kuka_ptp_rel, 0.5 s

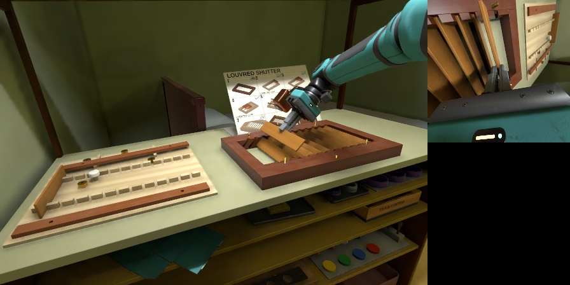R joints 7 5 101 41 93 -27, 658 71 97, -18 68 -71, -18 68 71, 5. Base. Camera -43 322 346, 93 -2 -37, -4 -100 -7

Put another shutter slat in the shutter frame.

PTP_REL {A1 -0.41, A2 -0.01, A3 0.96, A4 0.11, A5 -0.98, A6 -0.34}
GRIP(0.0)
